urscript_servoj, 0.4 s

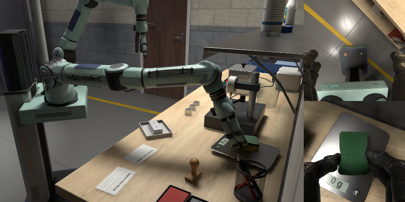R joints 48 72 86 27 -126 80 73, 763 -768 59, 40 -29 -87, -49 -87 7, 47, tips 0 -36 177, 15 33 178, -15 34 178. L joints -42 33 -7 80 -41 95 100, 531 -38 288, 0 0 -100, 0 -100 0, 152, tips 0 92 177, 15 -91 178, -15 -91 178. Torso joints 532. Camera 252 -1510 524, 21 91 -35, 97 -23 -1
servoj([0.8409, 1.2550, 1.4996, 0.4730, -2.2006, 1.3912, 1.2709]) # right
rq_move(176) # right
set_thumb([0.000, -0.036, 0.177]) # right
set_index([0.015, 0.033, 0.178]) # right
set_middle([-0.015, 0.034, 0.178]) # right
servoj([-0.7331, 0.5750, -0.1254, 1.3900, -0.7219, 1.6655, 1.7504]) # left
rq_move(0) # left
set_thumb([0.000, 0.092, 0.177]) # left
set_index([0.015, -0.091, 0.178]) # left
set_middle([-0.015, -0.091, 0.178]) # left
set_torso([0.532])

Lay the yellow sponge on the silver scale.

servoj([0.8329, 1.2732, 1.4899, 0.4574, -2.2031, 1.3599, 1.2811]) # right
rq_move(203) # right
set_thumb([0.000, -0.031, 0.176]) # right
set_index([0.015, 0.029, 0.177]) # right
set_middle([-0.015, 0.029, 0.177]) # right
servoj([-0.7327, 0.5761, -0.1254, 1.3888, -0.7220, 1.6671, 1.7494]) # left
